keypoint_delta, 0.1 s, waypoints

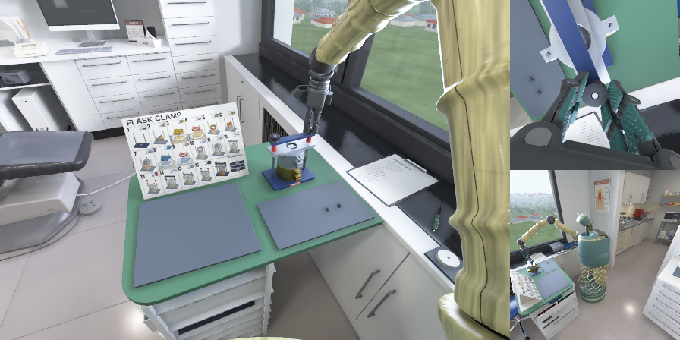R 209 427 760, -1 100 1, 28 0 96, 31. Base. Head -5 40. Camera 653, 0 64 76, 100 0 0

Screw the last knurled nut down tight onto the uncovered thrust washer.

R501500500494501480505501521 B500500501 E495499
